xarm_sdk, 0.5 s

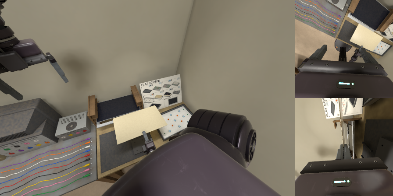R 332 -230 147, 93 -35 -8, -7 4 -100, 1. L 512 23 603, 0 0 -100, 0 -100 0, 110. Base. Head -43 47. Camera 113 -57 806, 50 -46 -73, -68 -73 0
right.set_servo_cartesian([332.3, -230.1, 147.0, -94.9, 0.8, -110.8])
right.set_gripper_position(9)
left.set_servo_cartesian([512.3, 23.0, 603.1, -179.8, 0.1, 0.0])
left.set_gripper_position(850)
base.move(0.0, 0.0, 0.0)
head.move(-42.8, 47.0)

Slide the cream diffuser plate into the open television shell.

right.set_servo_cartesian([275.1, -343.8, 138.8, -98.5, 1.0, -109.5])
right.set_gripper_position(0)
left.set_servo_cartesian([511.6, 23.7, 603.5, -179.9, 0.1, 0.0])
base.move(-0.1, 0.1, 0.0)
